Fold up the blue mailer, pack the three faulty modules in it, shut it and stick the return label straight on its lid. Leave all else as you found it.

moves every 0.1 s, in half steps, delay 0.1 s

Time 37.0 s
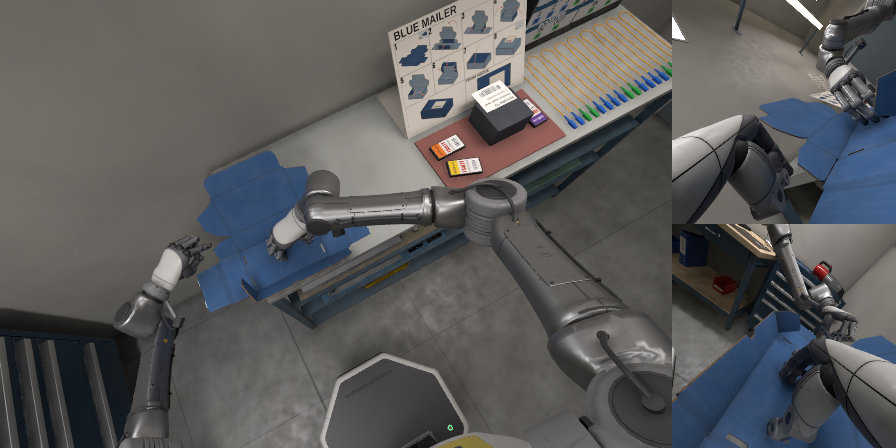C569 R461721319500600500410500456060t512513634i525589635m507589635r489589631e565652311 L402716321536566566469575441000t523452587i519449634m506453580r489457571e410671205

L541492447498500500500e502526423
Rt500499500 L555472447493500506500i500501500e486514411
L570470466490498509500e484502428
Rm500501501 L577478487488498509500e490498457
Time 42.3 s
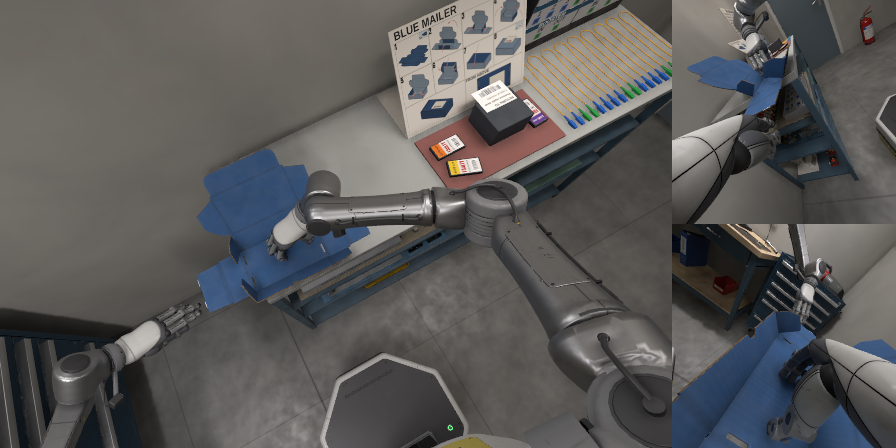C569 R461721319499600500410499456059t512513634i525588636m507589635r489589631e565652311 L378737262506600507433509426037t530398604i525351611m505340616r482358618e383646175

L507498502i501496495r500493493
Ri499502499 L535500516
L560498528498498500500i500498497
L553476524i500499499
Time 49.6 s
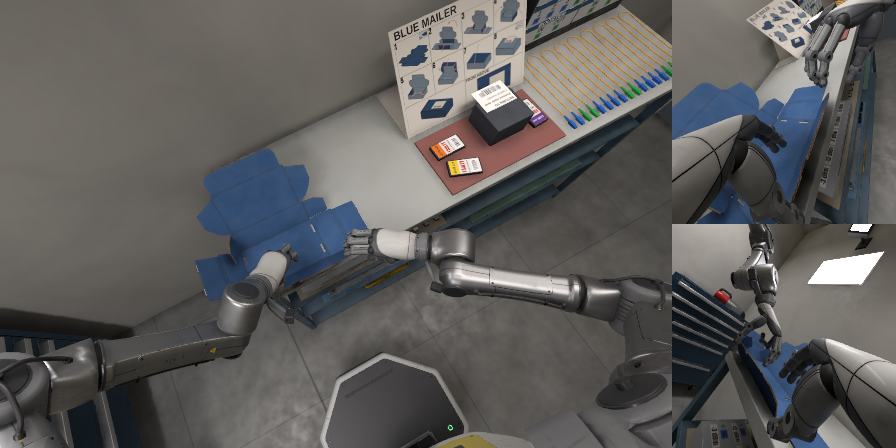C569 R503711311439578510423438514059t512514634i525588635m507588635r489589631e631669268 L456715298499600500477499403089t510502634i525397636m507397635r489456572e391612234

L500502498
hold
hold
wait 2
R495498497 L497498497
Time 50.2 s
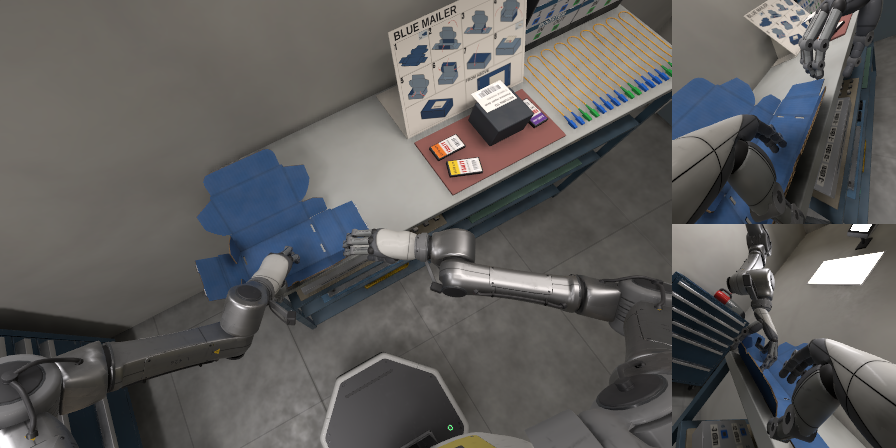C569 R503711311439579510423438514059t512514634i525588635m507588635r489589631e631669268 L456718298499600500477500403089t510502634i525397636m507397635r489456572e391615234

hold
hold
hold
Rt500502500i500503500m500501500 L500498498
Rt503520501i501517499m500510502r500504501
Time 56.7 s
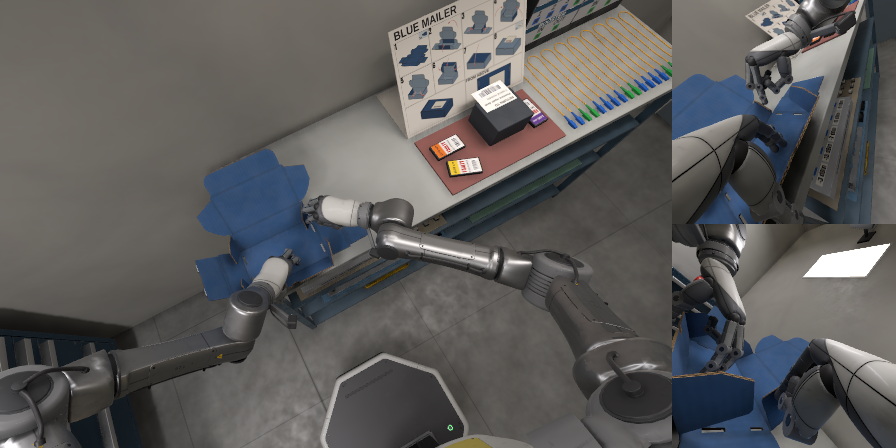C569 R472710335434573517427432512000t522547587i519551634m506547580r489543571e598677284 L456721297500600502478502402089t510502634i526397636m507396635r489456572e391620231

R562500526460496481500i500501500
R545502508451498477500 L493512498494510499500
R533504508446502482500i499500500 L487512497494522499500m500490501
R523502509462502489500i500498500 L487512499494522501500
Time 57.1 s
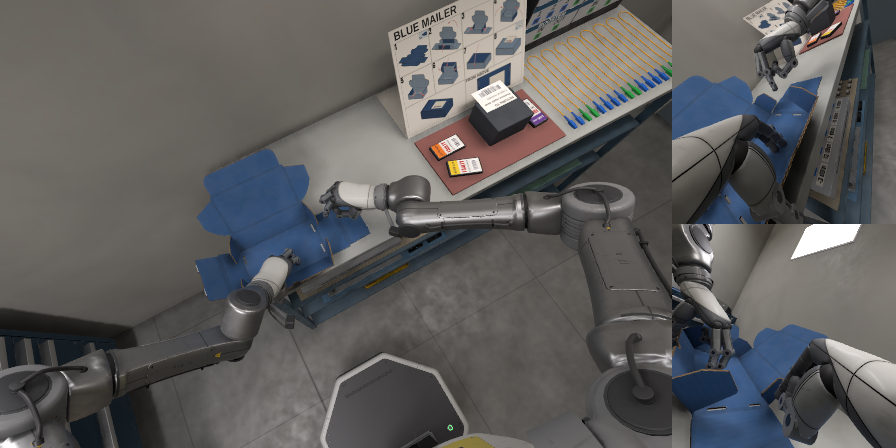C569 R483711338442581492421446529000t522547587i519552634m506547580r489543571e606650306 L456721297500600502473502404089t510502634i526397636m507397635r489456572e391620231

R513496511484502494500
Ri500501500 Lt500499500m500493500
L501510494t500494501i500502501m500502501r500500499
Ri500502501 Lt500489501i499505501m500507501r500500497
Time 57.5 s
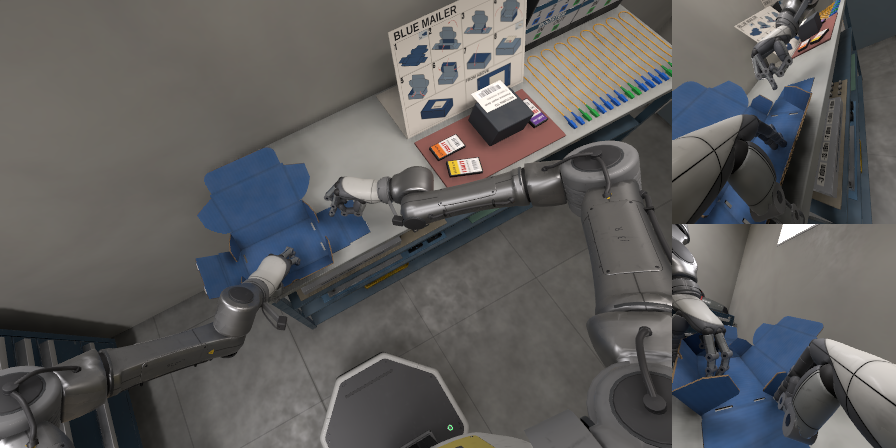C569 R486711340444581483420453536000t522547587i519549634m506547580r489543571e603634316 L454722298500600503466502406093t510502634i526397636m507389635r489456572e390619230

L499510496494500499500t500485501i499507501m500510501
R500500498494502499500 L497510497494504499500t500486501m500511501r500500497
R501502504472506503500 L491510496494516501500t499493500m500508501r500500497
R502504508452510506500 L486510495494528501500t499498500i500505500m500508501r500500497
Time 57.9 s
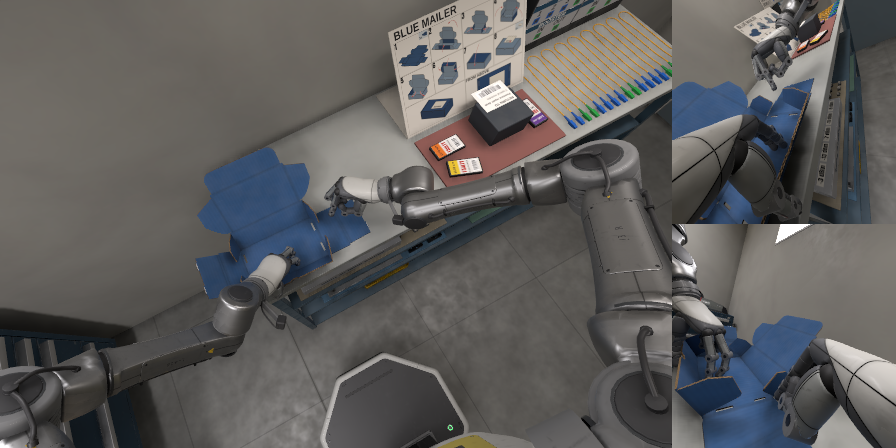C569 R486711340444580479420454539000t522547587i519551634m506547580r489543571e602634316 L455722298501600502464502407077t512489635i525400636m506392635r490456568e390619230

R502506510446510505500 L483512498494530501500t499502499m501506500r500500497
R504508509444512506500 L483512496494528501500t499504499r500500497
R504506509444512506500 L485510496494526501500i500504500r500499498
R506506507444512506500 L487510497494522501500t499503500r500499500
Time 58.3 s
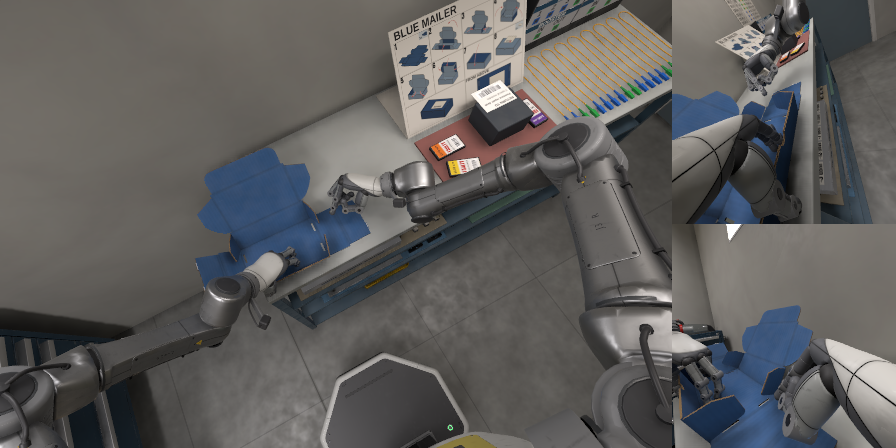C569 R487712342438564455426471561000t522547587i519551634m506547580r489543571e591626322 L452722299501600502445502416077t512490634i526399636m506395634r490456564e389616230

R504508507443512504500 L493510496496514501500r500499502
R504510507443512504500 Lt498508500i500498500m500502501r500500503
R504508507444512506500
R503508503450512506500 Lt499507500r500501502
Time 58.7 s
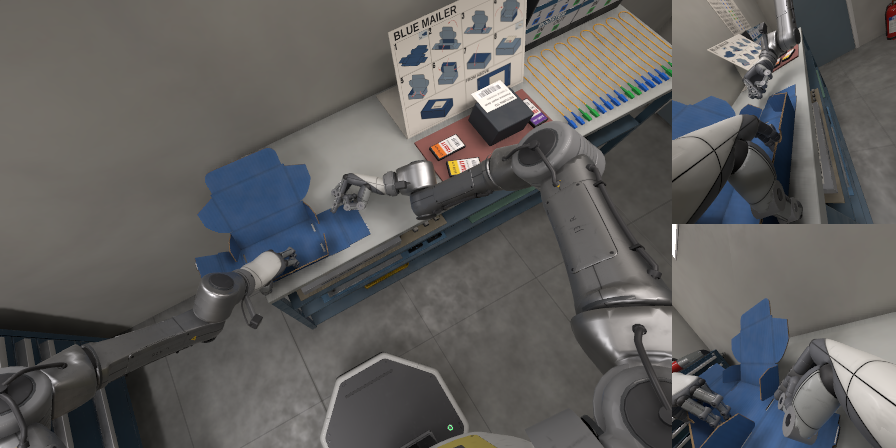C569 R488713343431538438433498574000t522547587i519551634m506547580r489543571e584628322 L451722299501600502439502421082t511495634i526399635m506395634r490455566e389616230

R502504501472508503500 Lr500501502
hold
Lr500500502
Lt500499500m500504501r500500501
Lt500497500i500501500r500500499
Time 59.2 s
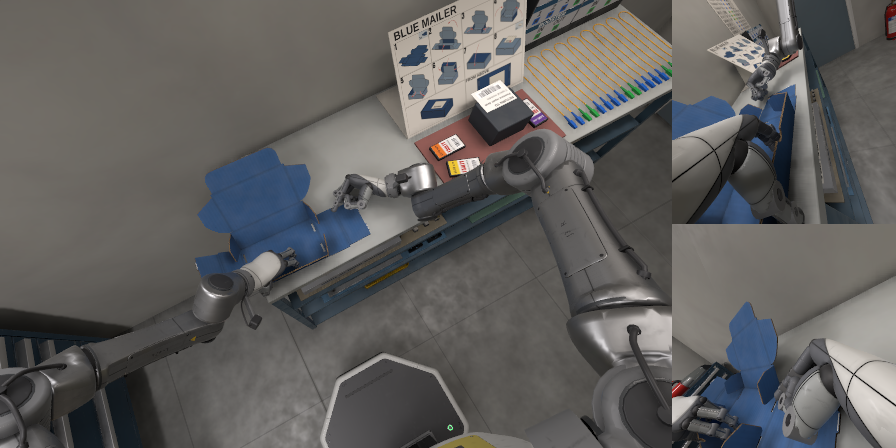C569 R488713344428525436436510576000t522547587i519551634m506547580r489543571e581632322 L451722299501600502439502421088t510500634i526398635m506394634r490456569e389616230

Lt500497500r500499498
Rt500501504i499506502m500500502 Lt500498500r500499497
Rt497497524i499523505m499502516
Rt492476544i501540505m499517539
Rt488451542i505549500m500551550
Rt489447523m501555537
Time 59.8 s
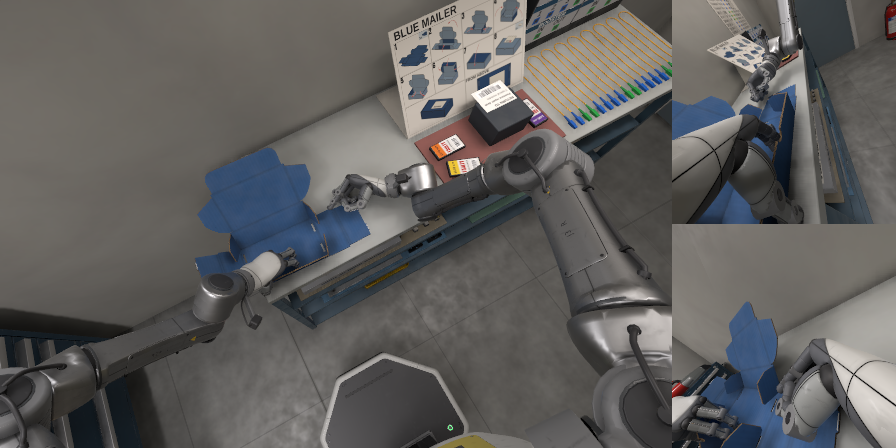C569 R488713344428526436436510576000t520544610i518572639m506549598r489543571e581632322 L451722299501600502439502421085t511497634i526398635m506394634r490455566e389616230

Rt494467505i503521496m501543515
Rt498484498i504514497m501524502
hold
hold
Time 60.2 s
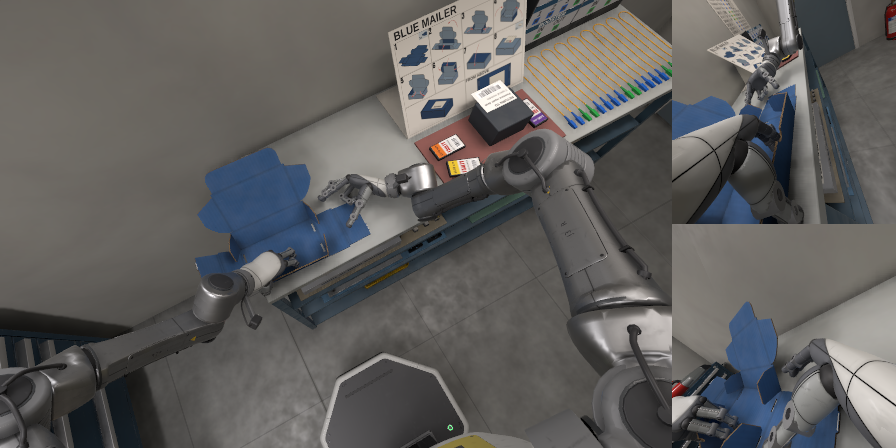C569 R488713344428526436436510576095t509494634i523604637m506606635r489543571e581632322 L451722299501600502439502421085t511497634i526398635m506394634r490455566e389616230

Rt498488495i500510496m500511499r499496503 Lt499500500
Rt498484494m499515497 Lt499501500i500499500
Ri500508497m499515497 Lt499502500m501503501r500500501
Ri501508497m499511497r500497504
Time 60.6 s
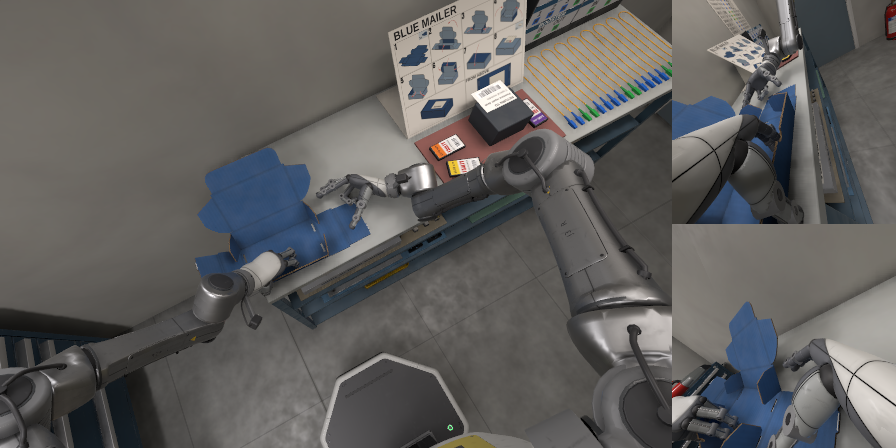C569 R488713344428526436436510576104t508482630i525613635m507620634r489540574e581632322 L451722299501600502439502421085t511498634i526398635m506394634r490455566e389616230

Ri501508497m500508499 Lr500501502
Ri501509496m500505499r500498504
Ri501509496r500498504 Lr500501502
Ri500508496r500498504 Lt500499500r500500501
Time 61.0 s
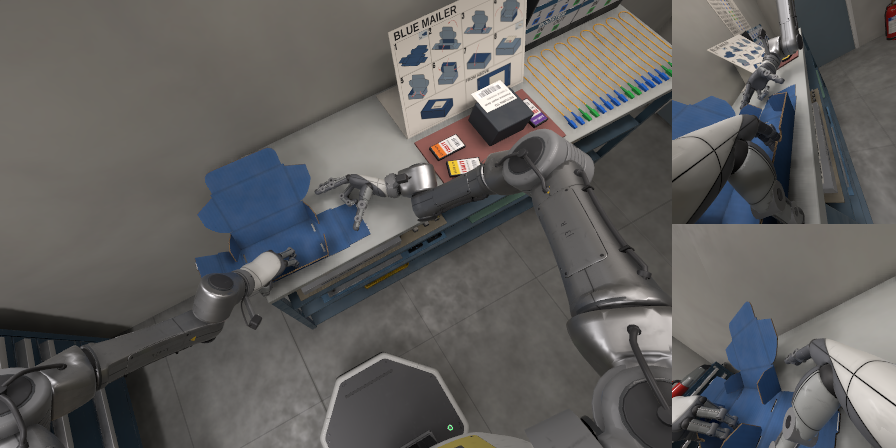C569 R488713344428526436436510576104t507475627i526622631m506633632r489537578e581632322 L451722299501600502439502421087t510500634i526398635m506394634r490456568e389616230

Rr501498504
Rr501498504 Lr500500499
Ri500502499r501498504
Rr500499505 Lt500501500
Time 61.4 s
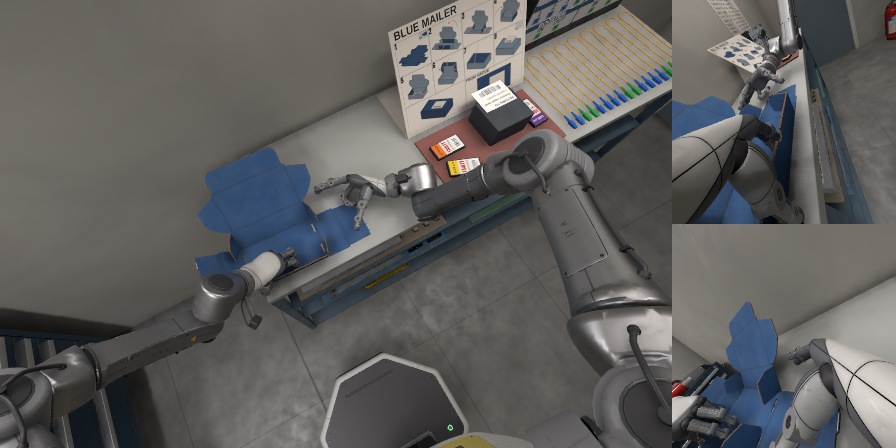C569 R488713344428526436436510576104t507475627i526629627m506633631r489534584e581632322 L451722299501600502439502421086t510499634i526398635m506394634r490456568e389616230

R495500495r500499504
R469508483500502500500e475510498 Lr500500501
R443514469500504500500e462518497
R438510466500504498500e468518495
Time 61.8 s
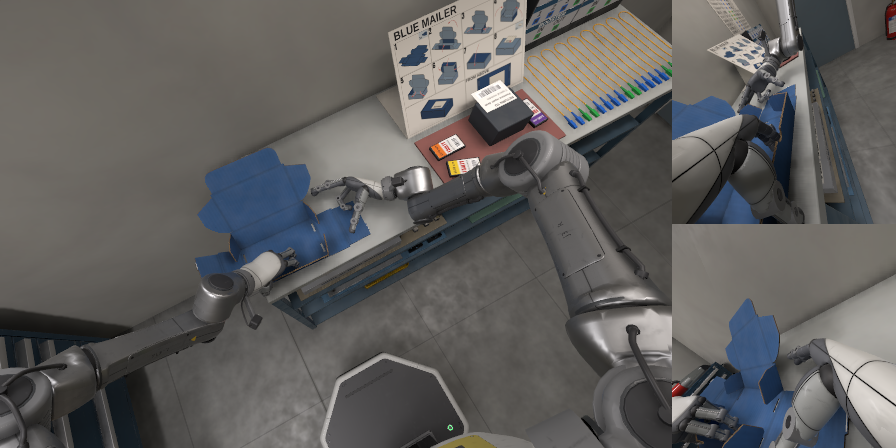C569 R483715341427525436436510577104t507475627i526630627m506633631r490533589e579632321 L451722299501600502439502421087t510500634i526398635m506394634r490457568e389616230

R451506467 Lt500499500
R477502466 Lt500498500m500504501r500500499
R500498467 Li500501500
R510496465500504502500 Lr500499498
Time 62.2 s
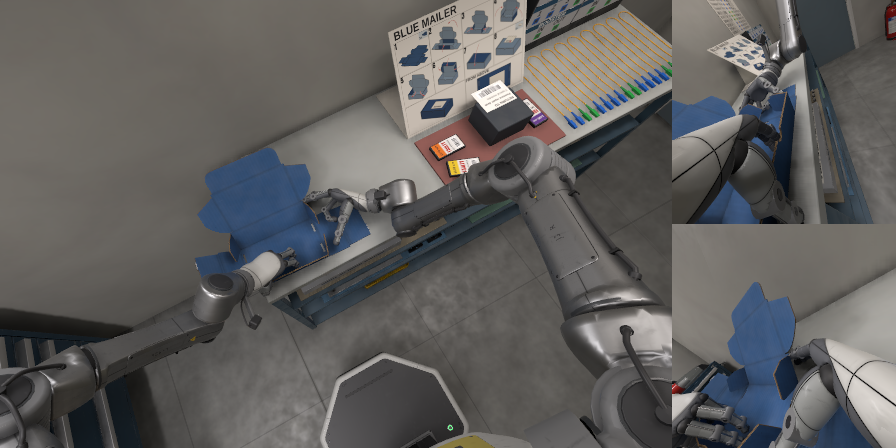C569 R475716334426526437438511578104t507475627i526631626m506633631r490533589e576635321 L451722299501600502439503421086t511499634i526398635m506394634r490456568e389616230

R507498461500510502500 Li500500501
R498498467500518500500i501500500e534516490 Lt500501500i500499500
R489498474500526500500i502501500e530520487 Lm500503501r500500501
R485498479500528500500i502501499 Lt500502500
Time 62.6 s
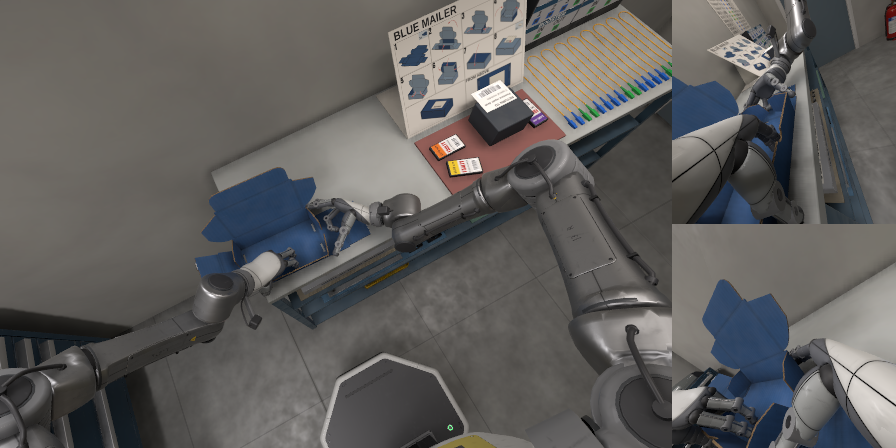C569 R476716328420525446446510584104t507475627i526632625m506633631r490533589e584637319 L451722299501600502439503421086t511499634i525398636m506394634r490456567e389616230

R483500481500526500500 Lr500501502
R486500487500520498500i500495503 Lm501503501
R490502492500512498500t500502501i498490506
R495506497500506500500t501504502i497491505 Lt500501499i500498500m501502501r500500503
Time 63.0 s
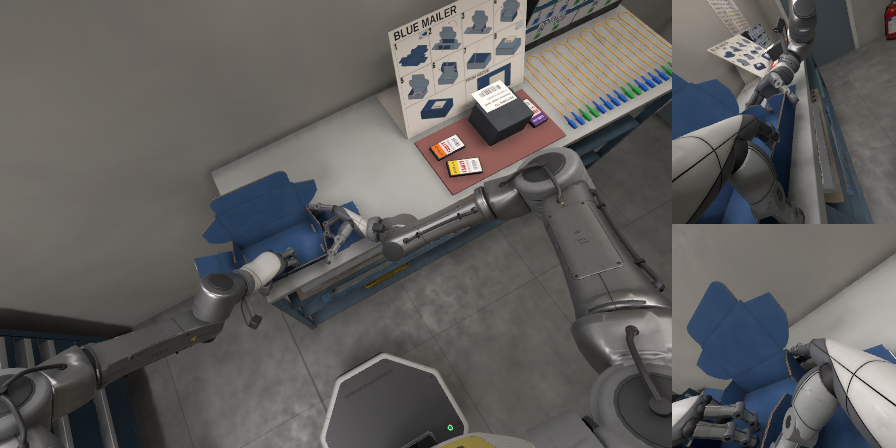C569 R473716326412526460461511592104t507473626i528633625m506633631r490533589e587640317 L451722299501600502439502421087t510500634i525398635m506395634r490456569e389616230

R498508499t501508503i495492505 Li500497500
R498508500t501511505i495492504
R498506500t502514506 Lt500501500m501502502
Li500501500
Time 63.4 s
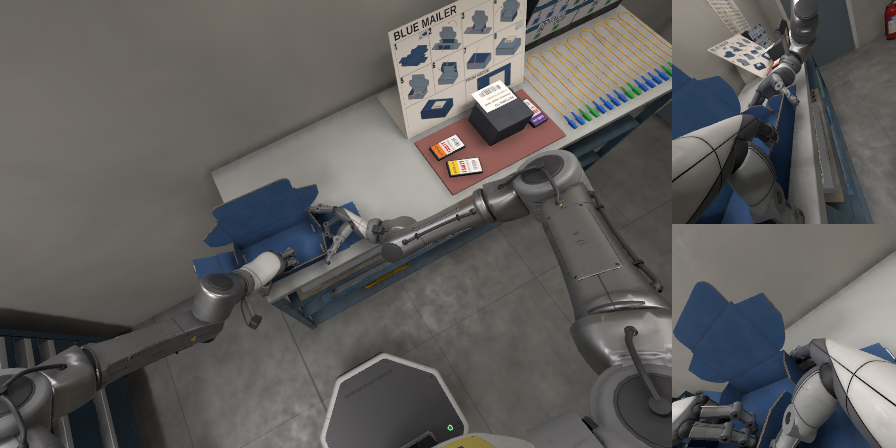C569 R473717326411526461463511592104t507475626i524628628m506633631r489532589e587641317 L451722299501600502439502421090t510501633i526396635m506395634r490456571e389616230

R498506499 Li500501500
hold
hold
Lm502502502
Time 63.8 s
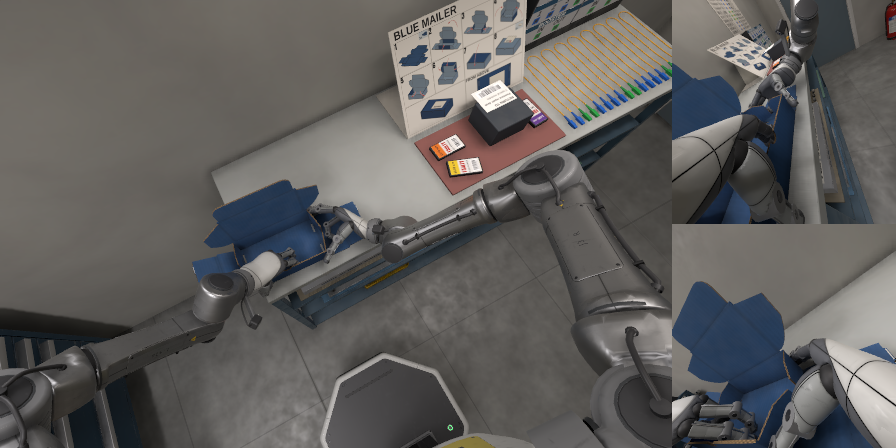C569 R473717326412526461462511592104t507477627i524628628m506633631r489532589e587641317 L451722299501600502439502421089t510502634i526396635m506396635r490456572e389616230

L499508494494500501500t500502500i500497500m502499502
L499500496494496501500t499506500i500494500m502495502
L501484496494492501500t499506500i500494500m502493502
Ri503503498 L505458495496488501500i500496500m501493501
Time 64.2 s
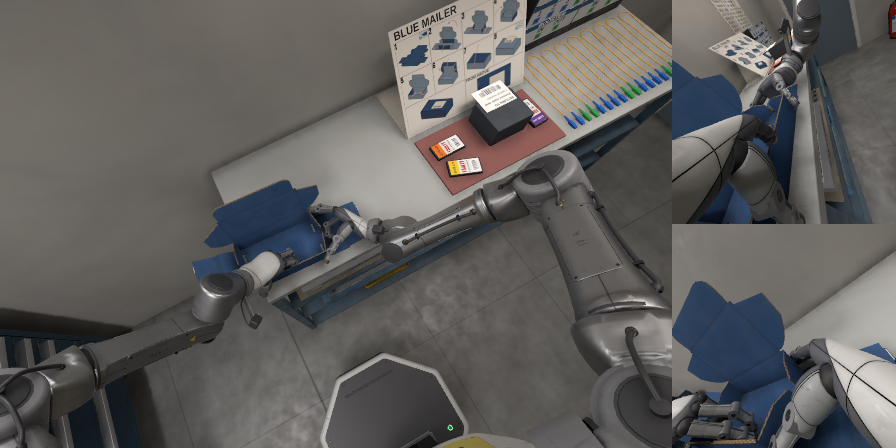C569 R473717326412526461462511592104t507478627i524628628m506633631r489532589e587641317 L450721299501600501441502419097t509506634i526392635m508393637r490456572e389615230

Ri505505497r500501501 L503432497499488502500m499497499
Ri507507496 L495416497499498502500e499410513
Rt501506503i506503498r501501501 L482418502498512500500m499501498e502410508
Rt501505502i503498501 L465442507498524500500
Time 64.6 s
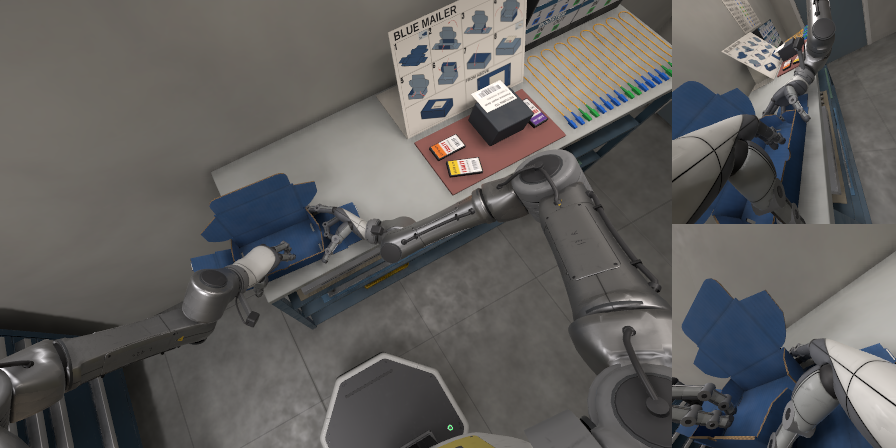C569 R473718326412526461463510592104t508480629i529635624m506633631r489533589e587641317 L450706299500600501444500417103t509508634i526389635m507389636r490456572e388602231

Rt500503502i498493505r501500500 L451464510498534500500
L445474509500536498500
L437474505501534498500
L424476492503532495500
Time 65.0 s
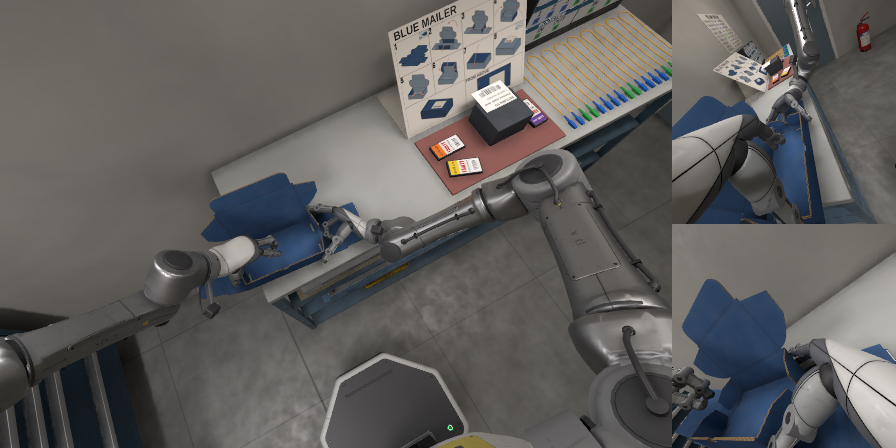C569 R473718326411526462463510592104t507480629i529632625m506633631r490533589e587641317 L439698301501600500426501433103t509508634i526389635m507389635r490456572e387591229

L413482480506524490500
L404490468509514485500
L402496460510508483500
L403498458510506481500
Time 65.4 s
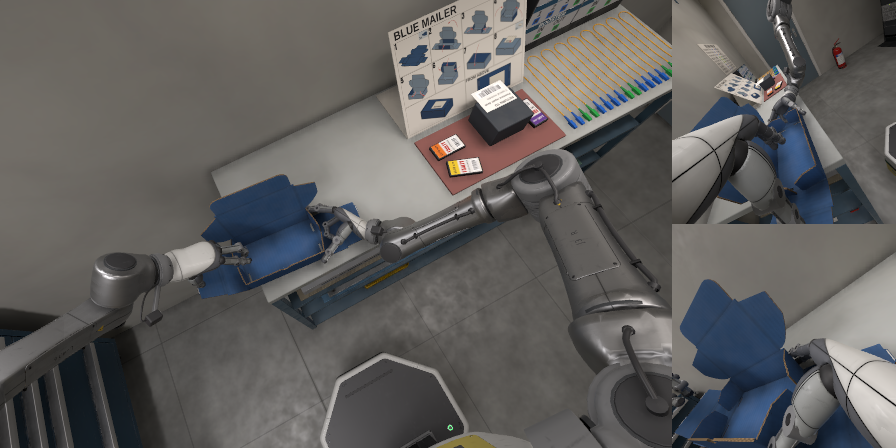C569 R473718326411526462463510592104t507480629i529631626m506633631r490533589e587641317 L420695296509599505417510446103t509508634i526389635m507389635r490456572e380594218

L404498460510506483500
Ri496498501 L404498460510506483500
Ri494497502r499500500 L408502461510506483500
Ri492495503 L412516462512504481500
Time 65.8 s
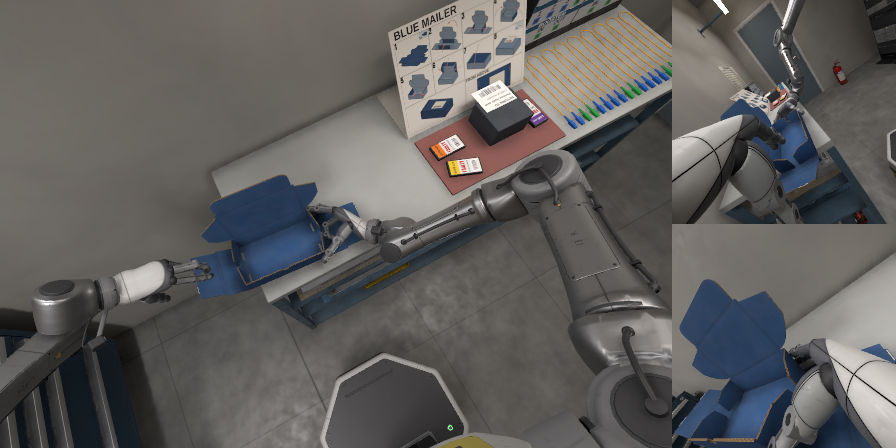C569 R473717326411526462463510592104t507480629i527632626m506633631r490533589e587641317 L400694288523597513416526451103t509508634i526389635m507389635r490456572e375601204

Ri494493504 L428540468512504481500
Ri497492504 L458574481510502481500
Ri502491505r501500500 L486598495508500482500
L500606500508500484500
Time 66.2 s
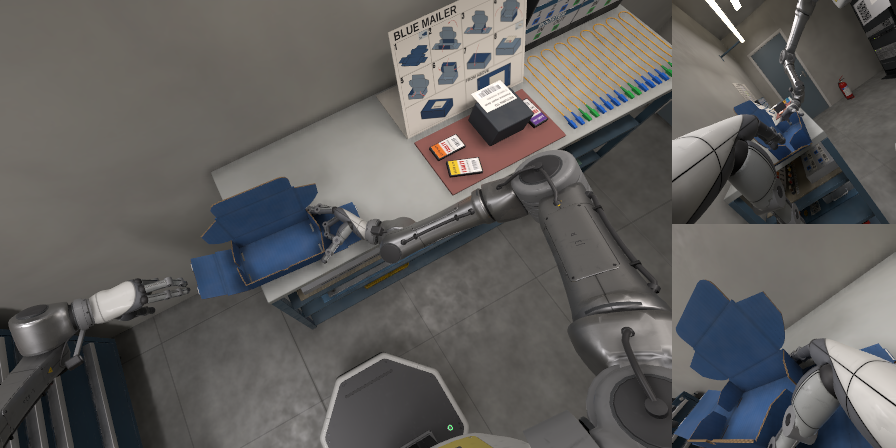C569 R473718326411526462463510592104t507479629i522629627m506633631r488533589e587641317 L387705282537591520420542457103t509508634i526389635m507389635r490456572e377617202

L506590499507498488500
Ri504504498 L508548498505498495500
Ri506506496r501501501
Ri508506496 L504500499
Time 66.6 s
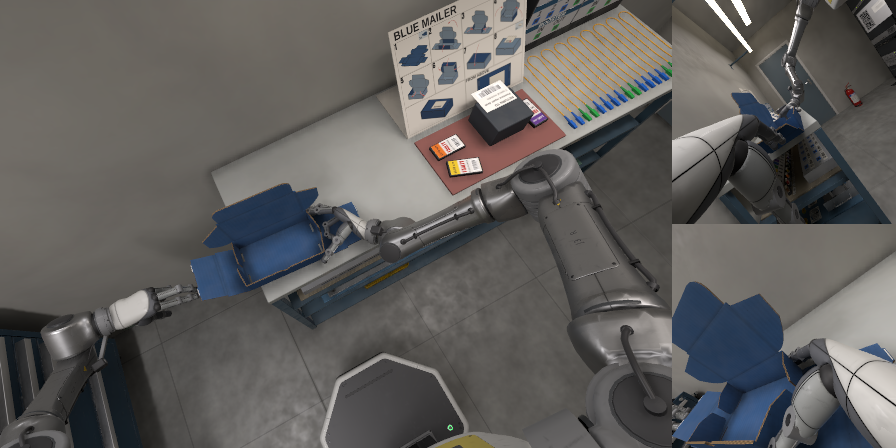C569 R473718326411526462463510592104t507479629i525629628m506633631r489532589e587641317 L387719282544586524424551459103t509508634i526389635m507389635r490456572e385638208

Ri507506496 L504500501498500500500
Ri504506496r501501501
Ri500507495r502500500
hold
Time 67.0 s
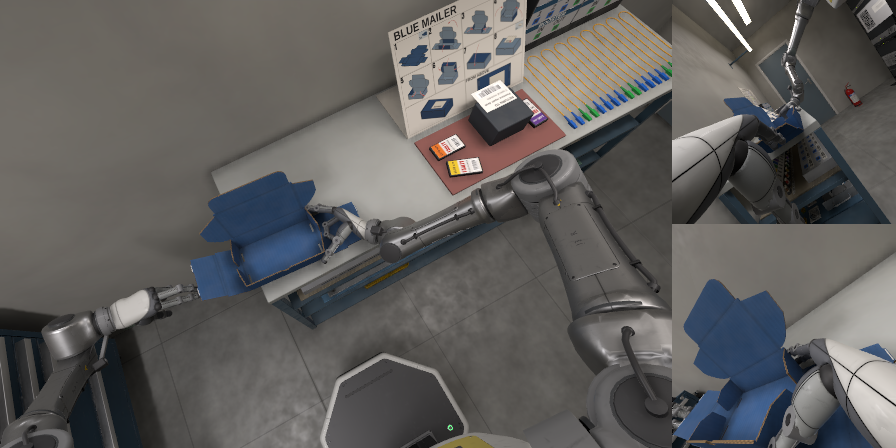C569 R473718326412526461463510592104t507479629i532636623m506633631r490533589e587641317 L387720282544587524424550458103t509508634i526389635m507389635r490456572e386639208

hold
hold
L509492518498510509500t500498500m500502500
L515484537492518518500t501495500i500503500m500506500
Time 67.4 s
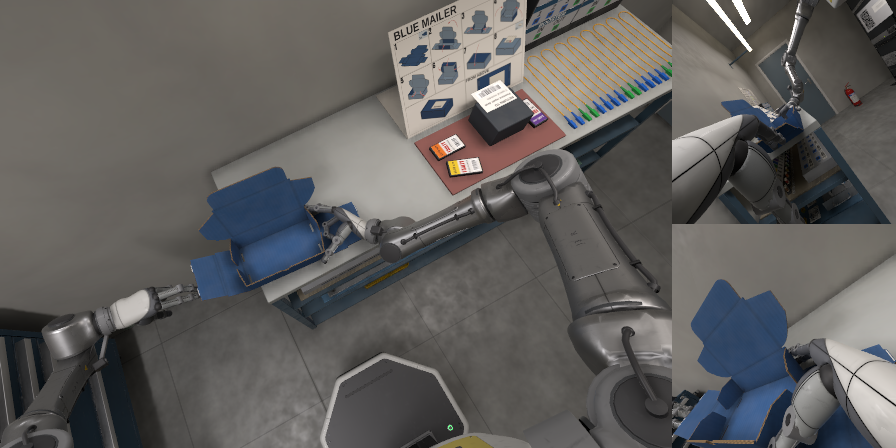C569 R473717326412527461463509592104t507479629i530637622m506633631r491533589e587641317 L387720283544587523424549459103t509508634i526389635m507389635r490456572e386639209

L534470539487512524500t501492500i500507500m500509500
L551454531487504530500t502490500i500509500m500511500
L557444521487502532500t502490500i500510499m500511500
L556444519488500528500t502489500i500510500m500511500
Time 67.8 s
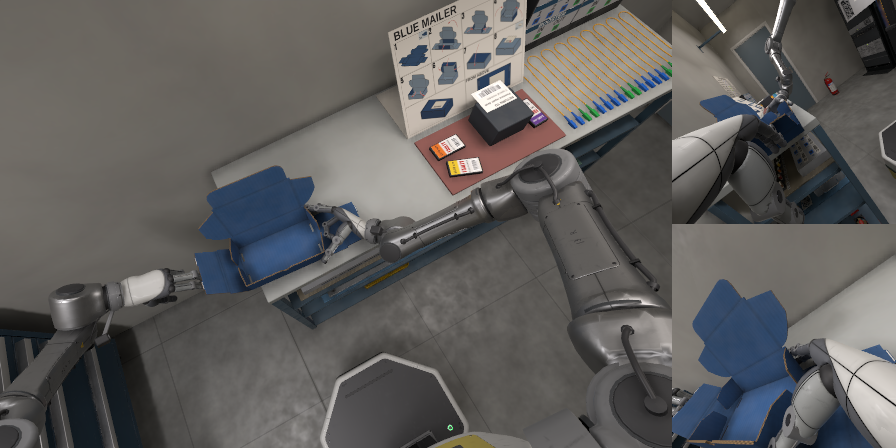C569 R473717326412527461463509592104t507479629i530637622m506633631r491533589e587641317 L394713290527595512413530462083t511498634i526398636m507400635r490456572e383626213

L555452522491500521500t502489500i500511500m500511500
L546464518495500514500t502489500i500511500m500511500
L539476515t502489500i500511500m500511500
L534482514t502490500i500511500m500511500
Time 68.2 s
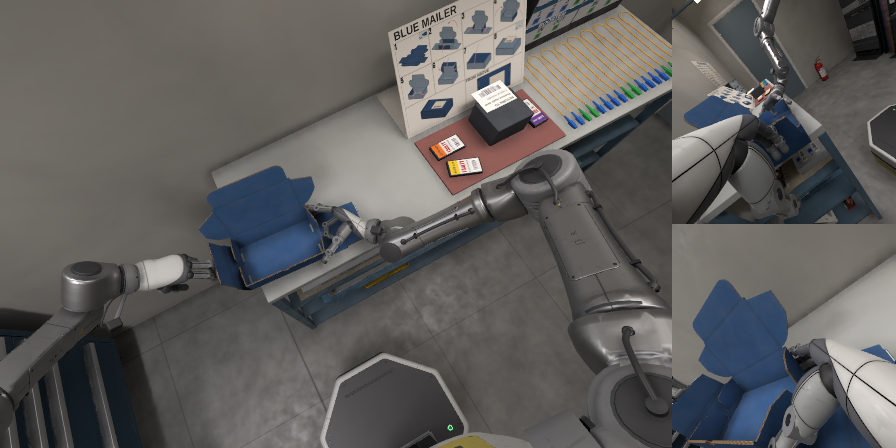C569 R473717326412526461463509592104t507479629i530637622m506633631r491533589e587641317 L404704294513599507410515460056t513485634i525412635m507414635r490456572e380609215

L534484514501500496500t501491500i500511500m500511500
L536486514502500493500t501491500i500511500m500506500
L536490512502500493500t501492500i500505500m500504500
L532492513502500493500t500498500i500505500m500503500
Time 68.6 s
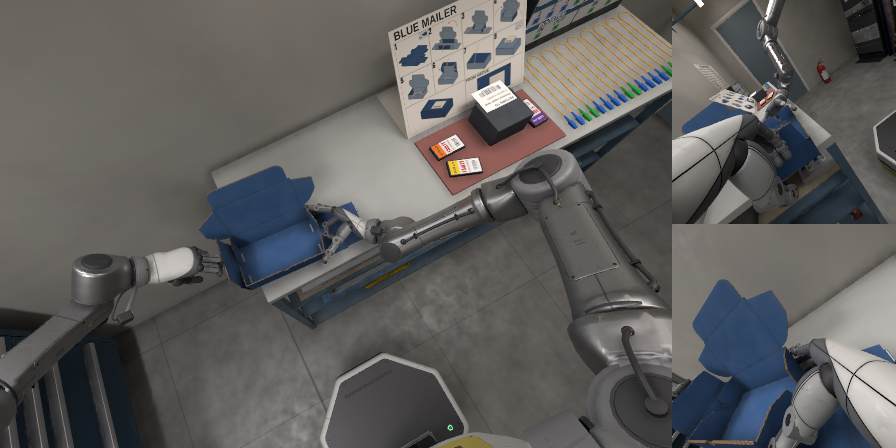C569 R473717326412527461463509592104t507479629i530637622m506633631r491533589e587641317 L412701298516598507410518460032t515474634i526425636m507426635r490456572e380607217

L531496511504500491500t500498500i500504500
L530500511505500488500t500498500i500503500m500501500
L525504510505500488500t501488497i499506498m500505498r500500498
L523506509506500490500t502478494i499510497m499510497r500500497
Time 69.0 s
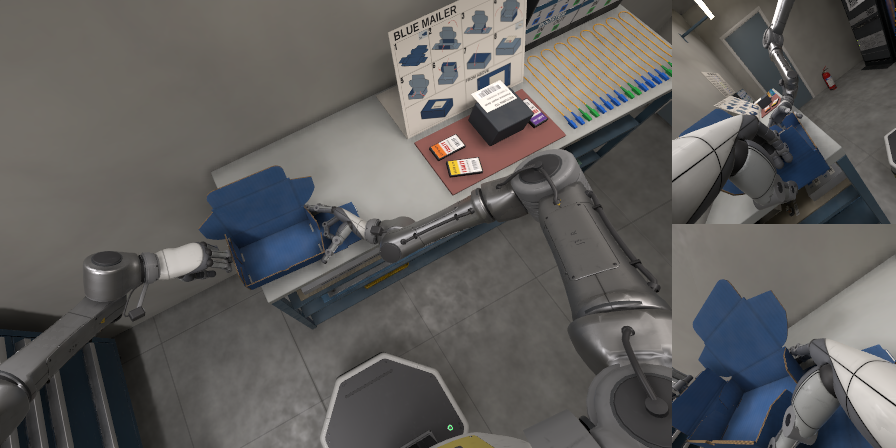C569 R473717326412527461463509592104t507479629i530637622m506633631r491533589e587641317 L418701301523597510412526461025t515470634i525429636m507430635r490456572e381610217

L522506507505500488500t502480494i499510497m499509497r500500497
L520510505505500488500t498508502i501496501m500494502r500500501
L516512506505500488500m501489504
L514512505505500488500m501486505
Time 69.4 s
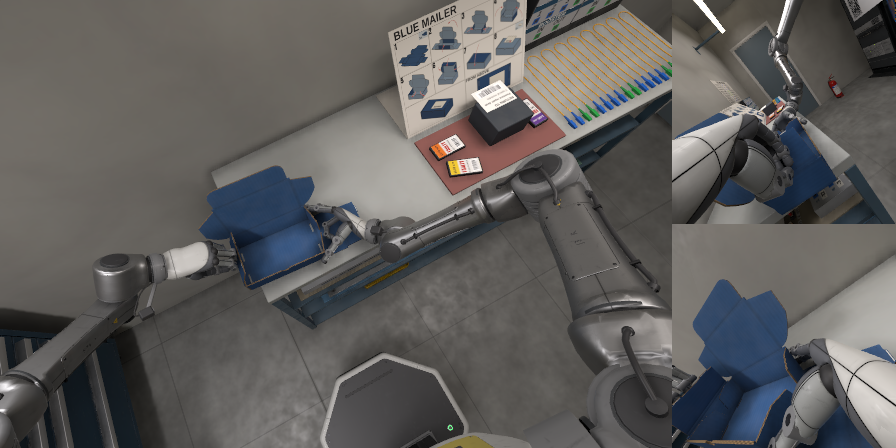C569 R473717326412527461463509592104t507479629i530637622m506633631r491533589e587641317 L422703302531594514414534462007t517458631i525435634m506437633r490456570e382616217

L515512504507500486500i500497501m501489504r500500501
L515512504507500488500
L513510503504500491500i500497501m500493502
L509506502m500493502
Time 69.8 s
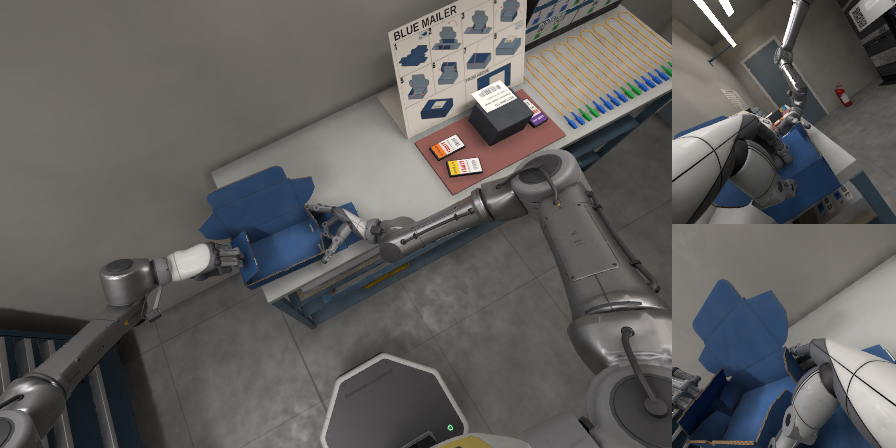C569 R473717326412527461463509592104t507479629i530637622m506633631r491533589e587641317 L424705303540590518418544464023t515469634i525432635m507430635r490456571e384623217

Li501496501
hold
hold
Li500498501m500496502
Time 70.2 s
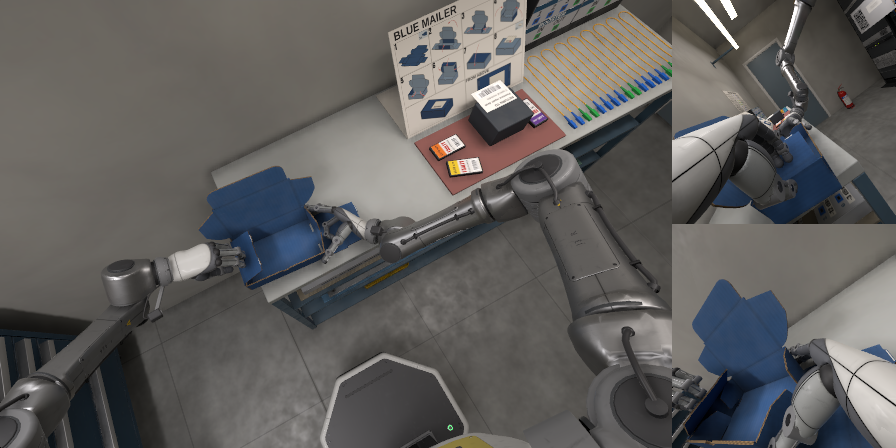C569 R473717326412527461463509592104t507479629i530637622m506633631r491533589e587641317 L425706304541589519419545464025t515470634i526429635m507427635r490456571e384625217

L506504501i500498501
L514510505
L520516505499500502500m500497501
L520520505495500512500m500498501
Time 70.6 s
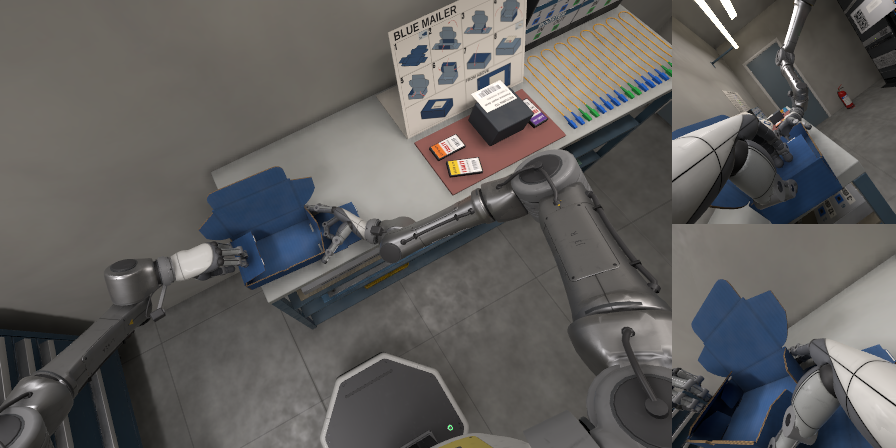C569 R473717326412527461463509592104t507479629i530637622m506633631r491533589e587641317 L426707304542589518419545464026t515470634i526428636m507427636r490456571e385626218

L515520504491502521500i500501499
L514520505486502528500i500502499m501499501
L513520503486500534500t500499500i500504499m500501500
L511522503484500537500t500494499i499505499m500505498r500500499
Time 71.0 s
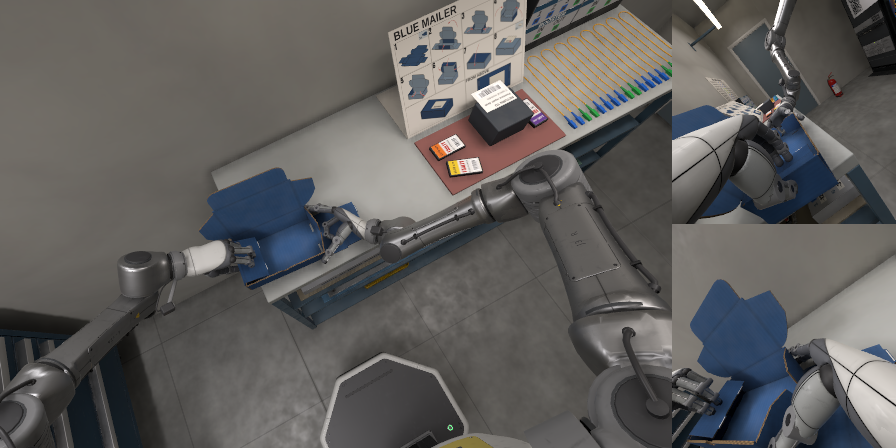C569 R473717326412526461463509592104t507479629i530637622m506633631r491533589e587641317 L429711305527596512413530462028t515471634i526429635m507425637r490456571e386622222

L511524502484500535500t501492499r500500497
L508526500487500532500
L506526501490500525500t501491498r500500497
L501522498494500516500t501490498i500502500r500499498
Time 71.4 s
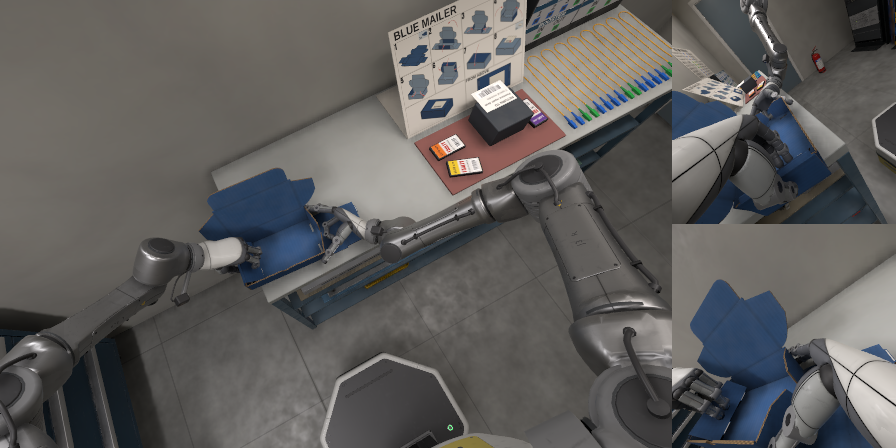C569 R473717326412526461462509592104t507479629i530637622m506633631r491533589e587641317 L430714306504600502409505460027t515472635i525430635m507428635r490456568e389613231

L497520497t501490498i500504500m500503500r500499498
Lt501490498
Lt501490498
Ri496489507m500496501r498499499 Lt501490498
Ri495486508r497499498 Lt501490498
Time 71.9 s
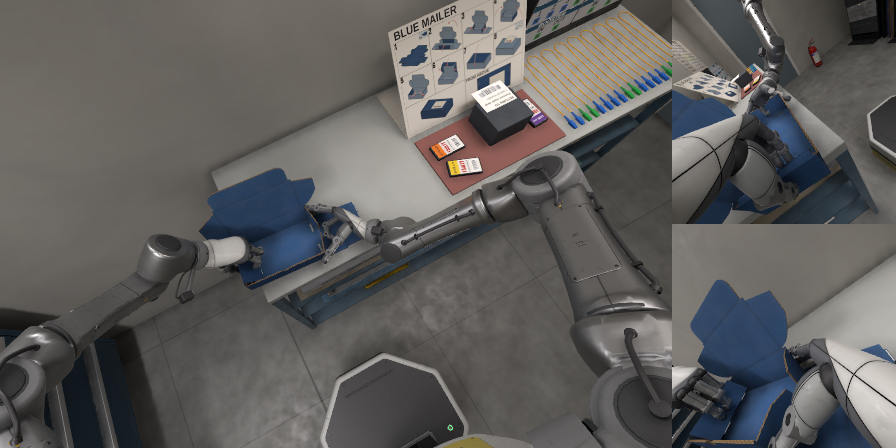C569 R473717326412526461462509592104t507479629i530637622m506633631r491533590e586641317 L430715306501600501409501459028t515473634i526430635m507428635r490455566e391610234

Rr497498498 Lt501490498
Rt501505502i498490505r498499499
Rt501506502i499492504r500499500
Rt500507503i499493504r502501501
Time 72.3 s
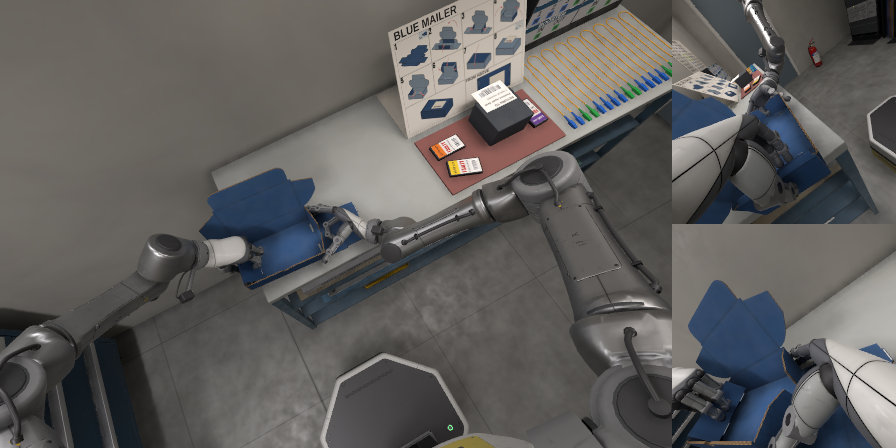C569 R473718326411526462463510592104t507479629i527632625m506630632r487532588e587641317 L430715306501600501409501459028t515474634i526430635m507428635r490455566e391610234

Rt500507503r503502503
hold
Rr501501500
Rm501500501
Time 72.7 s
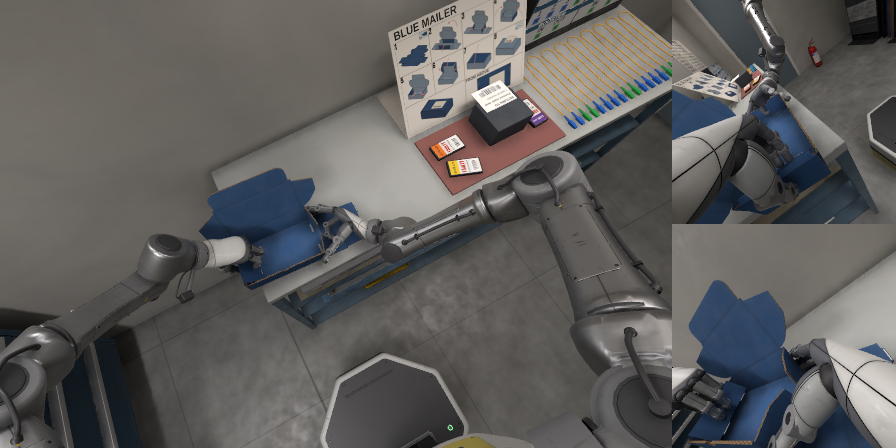C569 R473718326411526462463510592104t507480629i526633625m506630632r489533590e587641317 L430715306501600501409501459029t515474634i526430635m507428635r490455566e391610234

hold
Rr501500499
Rr501500500
L497516497
L498510499499502502500
L498506499
L498502499499502502500
L498500499t501489498
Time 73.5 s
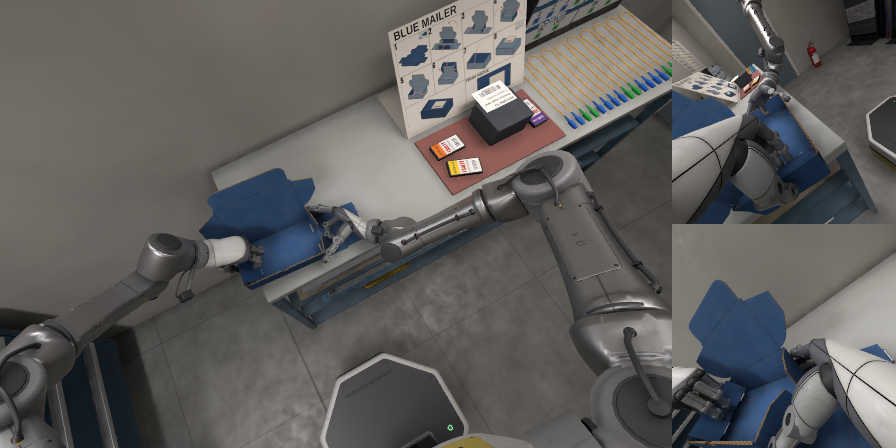C569 R473718326411526462463510592104t507480629i526633625m507630633r490532588e587641317 L430715306501600500408501460029t515474634i526430635m507428635r490455566e391610234

Lt501488498i499505499m500504499r500500499
Lt501486497i499506498m500505498r500500498
Lt501485497r500499497
Lt501485497
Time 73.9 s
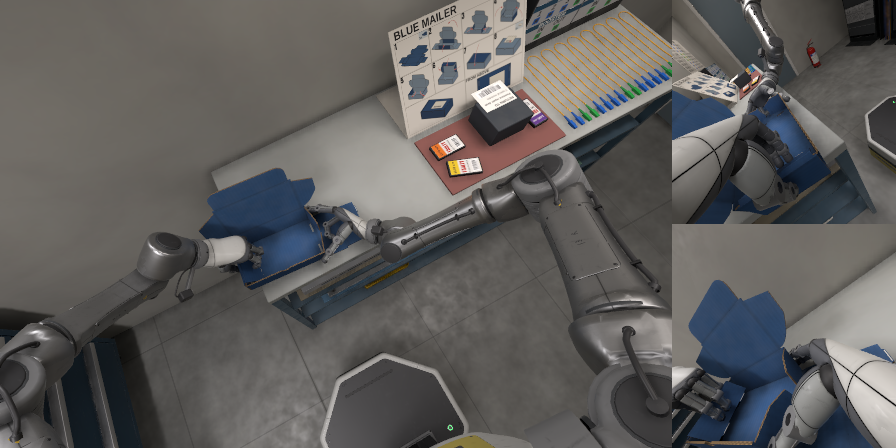C569 R473718326411526462463510592104t507480629i526632625m507630633r490532588e587641317 L430714306501600500408500460028t515474635i525430635m507428635r490455565e391610234

Lt501486497r500499497
Lt501486497
Ri500490506m500496501r499501502 Lt501486497r499499498
Rr499501503 Lt501487497
